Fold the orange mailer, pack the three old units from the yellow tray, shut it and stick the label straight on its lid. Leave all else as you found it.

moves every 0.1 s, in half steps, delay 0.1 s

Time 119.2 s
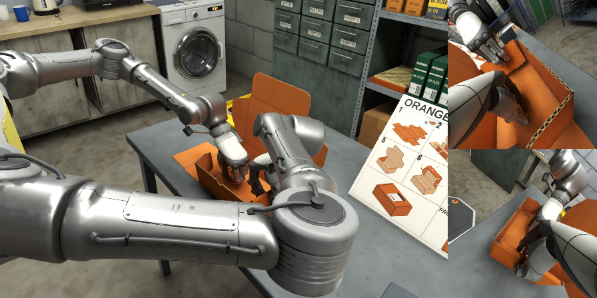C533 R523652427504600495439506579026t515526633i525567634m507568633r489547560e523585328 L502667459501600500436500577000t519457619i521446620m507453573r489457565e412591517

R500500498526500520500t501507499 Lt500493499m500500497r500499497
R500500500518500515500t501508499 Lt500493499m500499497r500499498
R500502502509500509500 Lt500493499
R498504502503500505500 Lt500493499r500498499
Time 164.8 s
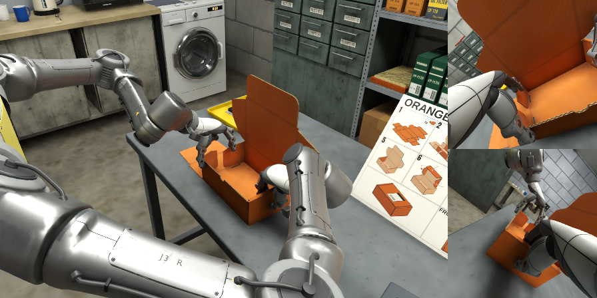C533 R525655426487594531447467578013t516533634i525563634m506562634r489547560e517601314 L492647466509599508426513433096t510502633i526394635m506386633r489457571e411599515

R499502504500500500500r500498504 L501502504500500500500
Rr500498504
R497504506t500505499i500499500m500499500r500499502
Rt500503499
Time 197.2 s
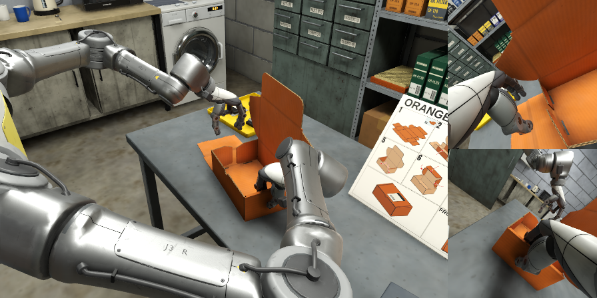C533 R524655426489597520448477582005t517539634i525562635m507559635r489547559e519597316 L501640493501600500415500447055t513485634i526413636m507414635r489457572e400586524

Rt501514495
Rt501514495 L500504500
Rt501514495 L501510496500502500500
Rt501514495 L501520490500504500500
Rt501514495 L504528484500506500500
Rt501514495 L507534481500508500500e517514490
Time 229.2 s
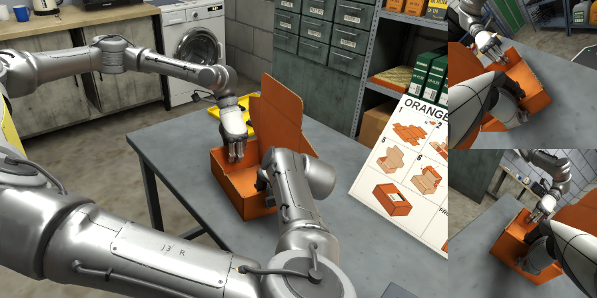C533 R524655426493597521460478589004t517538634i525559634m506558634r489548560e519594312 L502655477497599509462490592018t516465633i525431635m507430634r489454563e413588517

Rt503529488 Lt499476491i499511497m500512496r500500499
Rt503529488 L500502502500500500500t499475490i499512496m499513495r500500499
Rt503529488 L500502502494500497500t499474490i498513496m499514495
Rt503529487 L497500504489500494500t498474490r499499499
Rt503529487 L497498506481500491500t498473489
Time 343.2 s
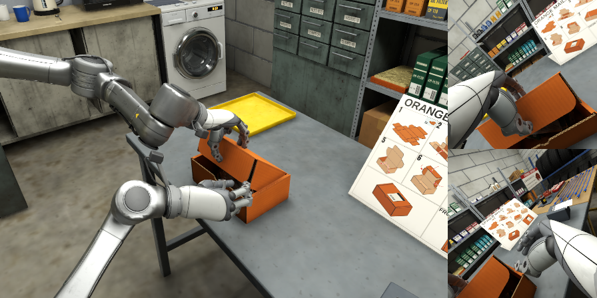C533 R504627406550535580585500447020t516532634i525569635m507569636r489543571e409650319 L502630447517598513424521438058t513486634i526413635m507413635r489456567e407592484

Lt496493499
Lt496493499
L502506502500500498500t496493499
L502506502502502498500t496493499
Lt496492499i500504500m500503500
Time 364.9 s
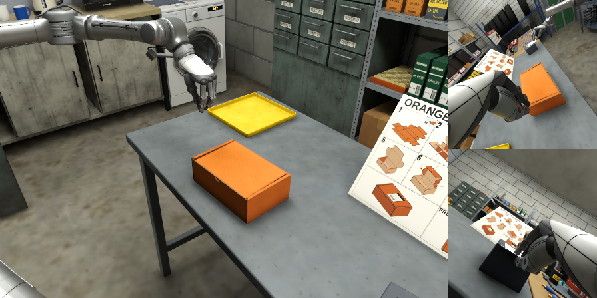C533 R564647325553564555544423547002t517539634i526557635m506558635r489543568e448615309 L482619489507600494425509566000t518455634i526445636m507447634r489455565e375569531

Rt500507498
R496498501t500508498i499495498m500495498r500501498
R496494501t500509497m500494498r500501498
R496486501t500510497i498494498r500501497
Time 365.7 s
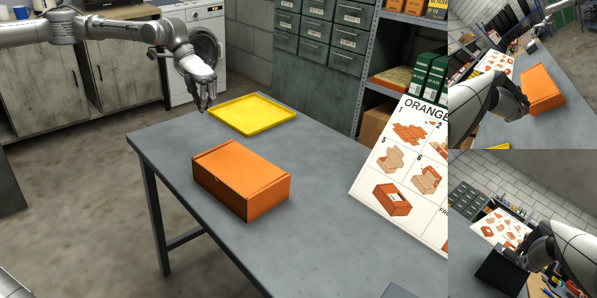C533 R564640325553565555544424547000t517543633i525555635m507555634r489546562e445618307 L482619489507600494425509566000t518455634i526445636m507447634r489455565e375569531

R488444496t499509497i499494498
R488442500t499509497r500500499
R484438516502502500500t499509497
R477436535t499509497i498495498
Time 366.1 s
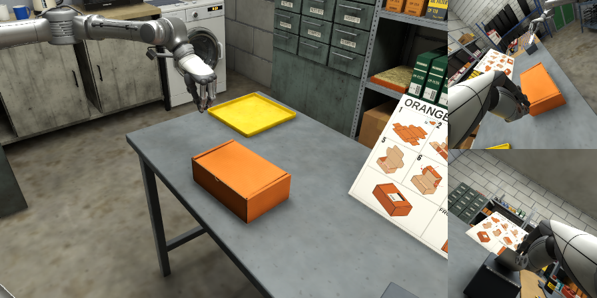C533 R562630324553565555545424547000t517543633i526555635m507555634r489546560e442619304 L482619489507600494425509566000t518455634i526445636m507447634r489455565e375569531

R472440559500502498500t499509497
R465448576500502498500t499509497
R460464585500504500500t499509497
R457478589t498509497
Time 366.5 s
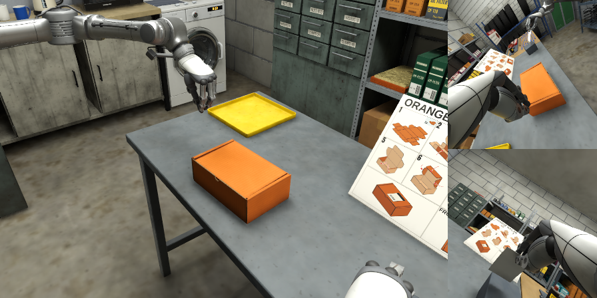C533 R556618337554565554546424546000t517543633i525555635m507555634r489546560e436626304 L482619489507600494425509566000t518455634i526445636m507447634r489455565e375569531

R457488591500502500500t498509497
R457496595t498509497
R454496597500502500500t498509497
R455496595t498509497
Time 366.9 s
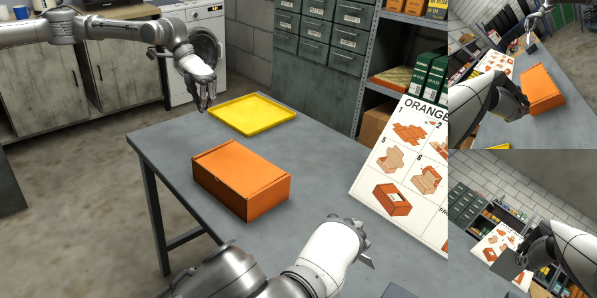C533 R547617357555566552547425546000t517543633i525555635m507555634r489546560e430634309 L482619489507600494425509566000t518455634i526445636m507447634r489455565e375569531

R455496595500502500500t498509497
R455498595500502502500t498509497
R455498595t497509497e483532578
R455496595498502500500t497509497
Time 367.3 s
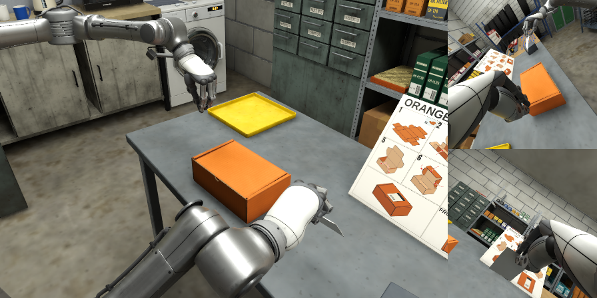C533 R538617377555566551549425545000t517543633i525555635m507555634r489546560e425642320 L482619489507600494425509566000t518455634i526445636m507447634r489455565e375569531

R455496595498502500500t497509497
R455496595t497509497i499495498
R455496593500502502500t497509497
R457498593t497509497e483512562
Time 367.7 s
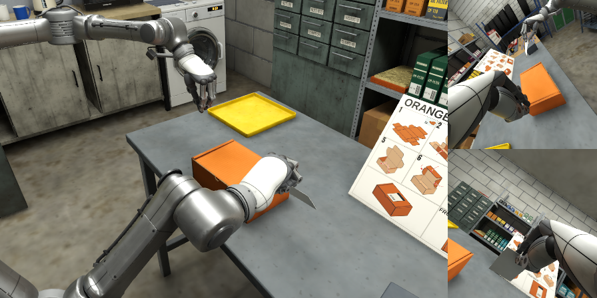C533 R529616397555567549550426545000t517543633i525555635m507555634r489546560e420648337 L482619490507600494425509566000t518455634i526445636m507447634r489455565e375569531

R457498593498502502500t497509497e491506533
R455496593498502500500t496509497e498502518
R455496591500502500500t496509497e502498518
R455498593500502502500t496509497e505496521
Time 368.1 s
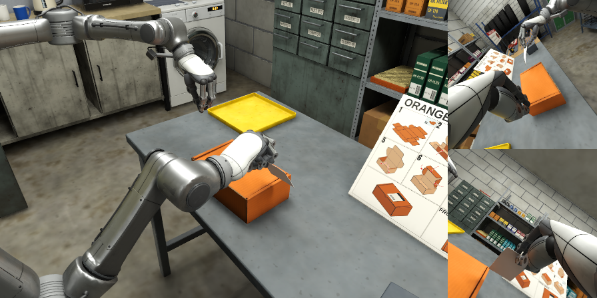C533 R520616418556568547552427545000t517542633i525555635m507555634r489546560e417650347 L482619490507600494425509566000t518455634i526445636m507447634r489455565e375569531

R455498593t496509497e509494523
R455498593500502500500t496509497e513492526
R457498589500502500500t496509497e519488525
R460496583500502500500t496509497e523486523
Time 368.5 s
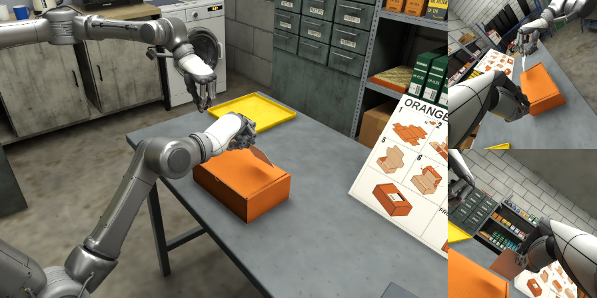C533 R510616440556569546553428544000t517543633i525555635m507555634r489546560e419648353 L482619490507600494425509566000t518455634i526445636m507447634r489455565e375569531

R469498564t495508497e524486517
R478498543500500500500t495508497e521486511
R487498520t495508497e513490506
Rt495509497
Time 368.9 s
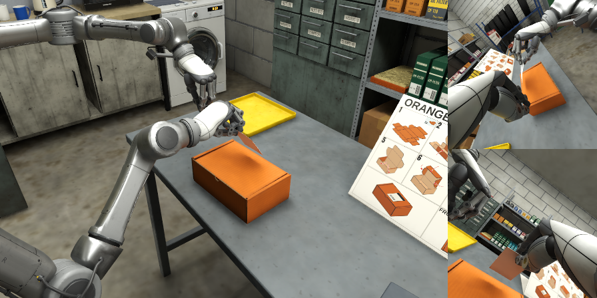C533 R505616451556569545554428543000t517542633i525555635m507555634r489546560e422646356 L482619490507600494425509566000t518455634i526445636m507447634r489455565e375569531

Rt495509497
Rt495509497
Rt495509497
Rt495509497
R501498496t495509497
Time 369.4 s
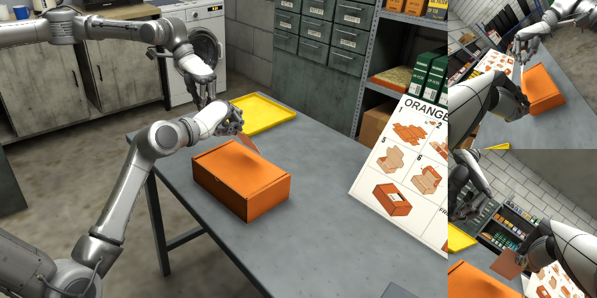C533 R505616451556569545554428544000t517542634i525555635m507555634r489546560e422646355 L481619490507600494425509566000t518455634i526445636m507447634r489455565e375569531

R501500494t495509497
Rt495509497
R500500498t495509497
Rt495509497
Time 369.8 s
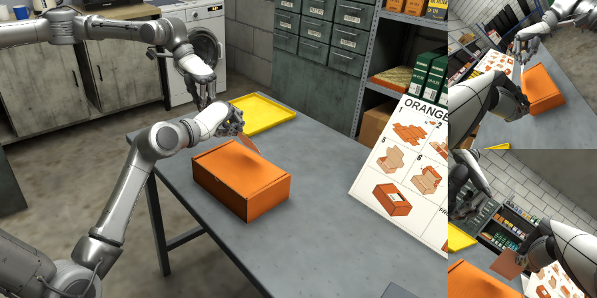C533 R505616450556569545554428544000t517542634i525555635m507555634r489546560e422646355 L481619490507600494425509566000t518455634i526445636m507447634r489455565e375569531

Rt495509497i499495498
Rt495509497
R502502500500500502500t495509497
R506510503497500504500t495509497
R509520505497498504500t495509496
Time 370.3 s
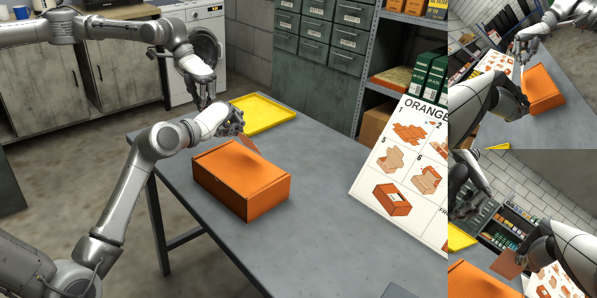C533 R506617451556570545554428544000t517542634i525555635m507555634r489546560e423646355 L481619490507600494425509566000t518455634i526445636m507447634r489455565e375569531

R511528506497498504500t495509496
R506532501t495509497
R497530495t495509497e496504485
R487528488502500498500t495509497e491508475
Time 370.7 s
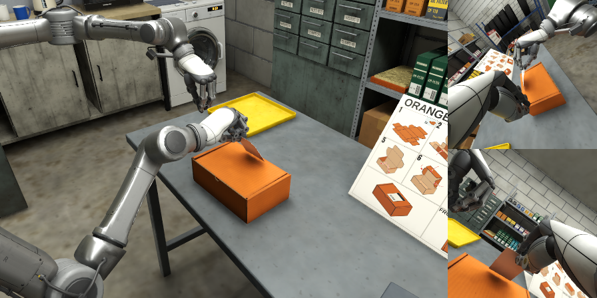C533 R508622452554572544556430546000t517542633i525555635m507555634r489546560e423646355 L482619490507600494425509566000t518455634i526445636m507447634r489455565e375569531

R480528483t495510497e486512472
R476528483505498497500t495510497e473516476
R476526483505500495500t495510497e464518483
R478530483505500493500t495510496
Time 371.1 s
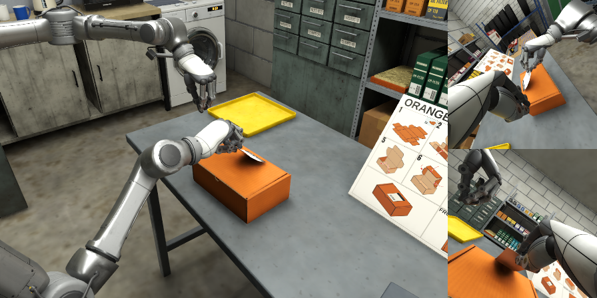C533 R504629449555570546554429544000t517542634i525555635m507555634r489546560e419649349 L482619490507600494425509566000t518455634i526445636m507447634r489455565e375569531

R480534485505500493500t495510496e459518486
R484534486507500493500t495510496e463516487
R487532488507500491500t495509497e460516499
R491526493505500493500t495509497e463514507
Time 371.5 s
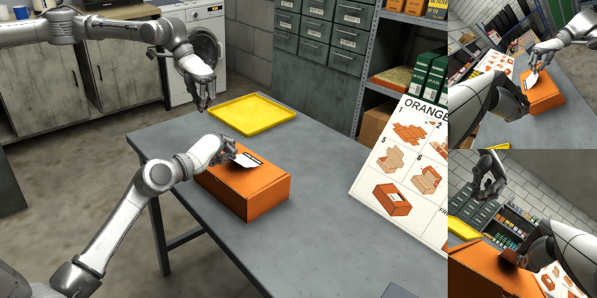C533 R500635446558565548550424541000t517542633i525555635m507555634r489546560e410653346 L481619490507600494425509566000t518455634i526445636m507447634r489455565e375569531

R493518495t495509497e474508511
R496508497502500498500t495510497
Rt495510497
Rt495510496
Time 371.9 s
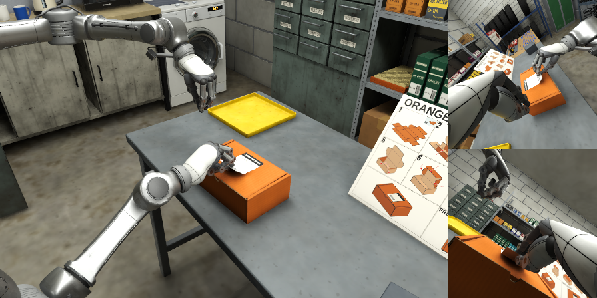C533 R499640445561562550548421539000t517542634i525555635m507555634r489546560e403655347 L482619490507600494425509566000t518455634i526445636m507447634r489455565e375569531

Rt495510496
Rt495510496
Rt495510497
R498496500t495510497
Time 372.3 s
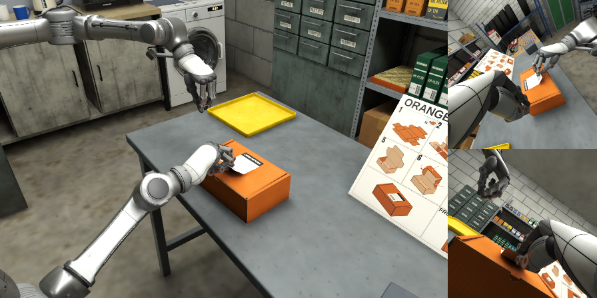C533 R499640445561562550548421539000t517542634i525555635m507555634r489546560e403655347 L482619490507600494425509566000t518455634i526445636m507447634r489455565e375569531

Rt495510497
R498496500t495510496
Rt495510496
Rt495510496
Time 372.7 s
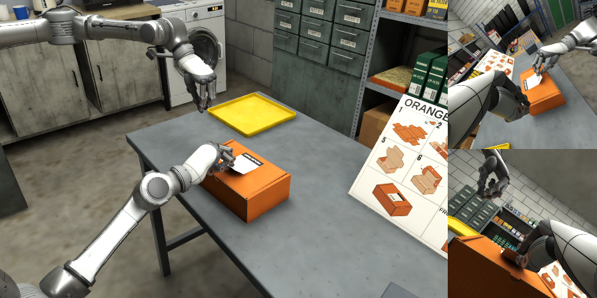C533 R499640445561562550548421539000t517542634i525555635m507555634r489546560e403655347 L482619490507600494425509566000t518455634i526445636m507447634r489455565e375569531

Rt495510497
Rt495510497 L505502491
Rt495510497 L519510480502502502500
Rt495510496 L537520463504506503500
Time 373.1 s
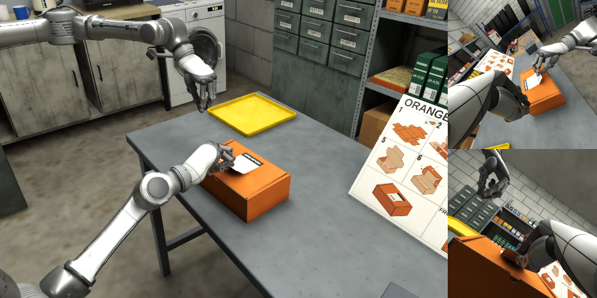C533 R499639445561562550548421539000t517542634i525555635m507555634r489546560e403655347 L483620489507600494425509566000t518455634i526445636m507447634r489455565e378570529

Rt495510496 L558528447506508503500e575512440
Rt495510496 L569534437506510503500e585510423
Rt495510497m499496499 L572536431505510505500
Rt495510497 L572536431506510503500
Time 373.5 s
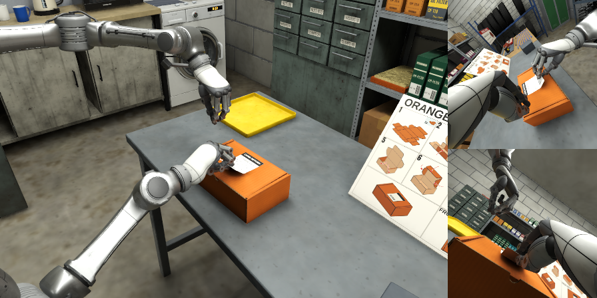C533 R499640445561562550548421539000t517542634i525555635m507555634r489546560e403655348 L493626480504600496429505570000t518455634i526445636m507447634r489455565e390572519

Rt495510496 L570536433506508503500
Rt495510496 L563538438504506501500
Rt495510496 L556540443504504501500
Rt495510497 L542538455
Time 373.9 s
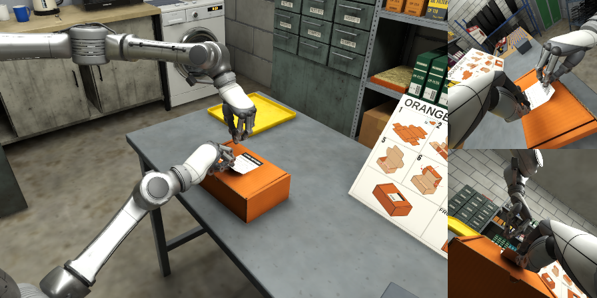C533 R499640445561562550548421539000t517542634i525555635m506555635r489546560e403655348 L508634466500600498433501574000t518455634i526445636m507447634r489455565e407575495

Rt495510497 L528528472503502496500
Rt495510497 L506526485e532498383
Rt495510496m500495497e506498501 L491518491502500500500e513504433
Rt495510496 L486510496e501506478
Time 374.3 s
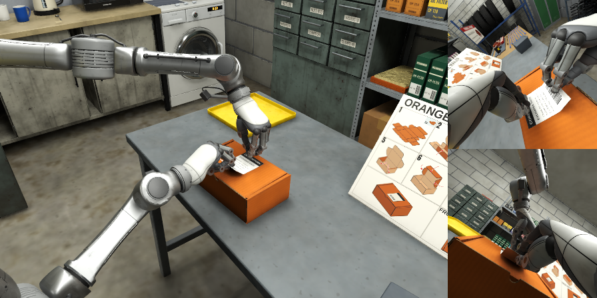C533 R499639445561562550548421539000t517542634i525555635m506555635r489546560e403655348 L516642459500600499435501576000t518455634i526445635m507447634r489455565e417575466

Rt495510496 Le498504498
Rt495510496m500496498
Rt495510496
Rt495510496
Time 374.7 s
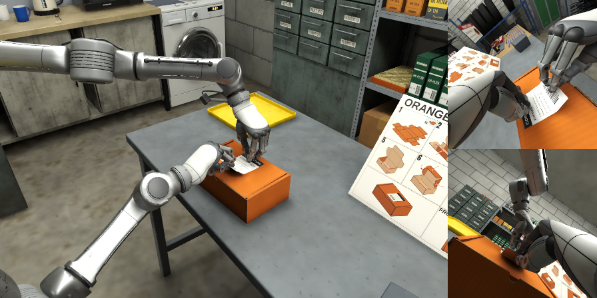C533 R500640445561562550548421539000t517542634i525555635m507554635r489546560e403655347 L516643459500600500434500576000t518455634i526445635m507447634r489455565e417575465

Rt495510496
Rt495510497
Rt495511497
Rt495511497
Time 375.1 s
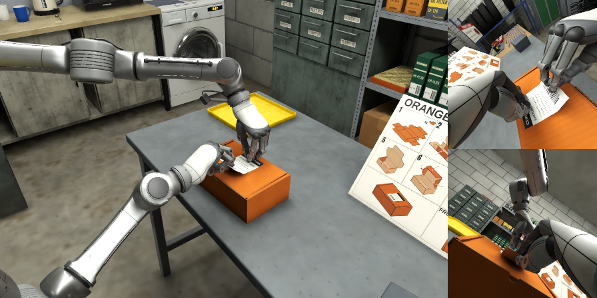C533 R499640445561562550548421539000t517542634i525555635m507554635r489546560e403655347 L516643459500600500434500575000t518455634i526445635m507447634r489455565e417575465

Rt495510496m499496498
Rt495510496
Rt495510496
Rt495510496 L490498501e496510516
